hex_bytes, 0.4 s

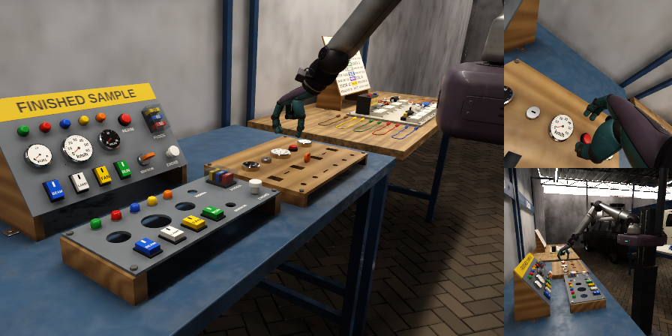R 114 267 1091, 0 100 0, -76 0 65, 50, tips 15 15 124, 24 79 125, 6 79 125, -10 40 66, -21 39 59. Base. Camera 335, 1 33 94, 100 -4 0

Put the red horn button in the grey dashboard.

70081B9F28108127907C4800800800800800800800800800800800800800800800800800800
